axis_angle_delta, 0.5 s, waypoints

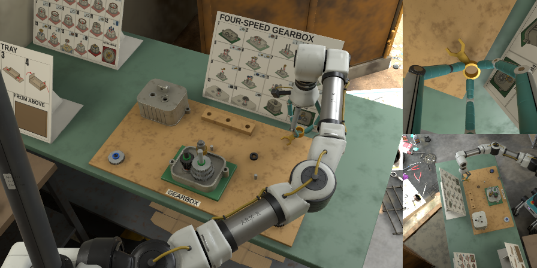R 643 -579 57, 0 -1 -100, 86 -50 0, 26, tips 0 -16 199, 19 11 199, -18 11 199. Base. Camera -278 -378 1157, 64 7 -77, 3 -100 -7

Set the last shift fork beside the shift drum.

position: -5.6 18.8 9.2; rotation: 0.09 0.06 0.99 3.1; gripper: 1.2; thumb: 0.0 1.9 -0.7; index: -2.3 -1.4 -0.9; middle: 2.3 -1.4 -0.9
base: 0.0 0.0 0.0
